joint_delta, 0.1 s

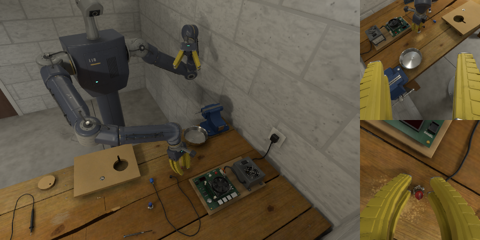R joints 76 3 -92 70 -145 86 35, 708 91 26, 33 7 -94, 21 -98 0, 30. L joints 18 54 44 141 -119 128 -40, 358 376 366, 60 -55 -58, -70 -71 -5, 110. Camera 1117 -296 871, -57 48 -67, 62 79 4

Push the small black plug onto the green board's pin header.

R526531505556508532512498 L541498384508435481572460
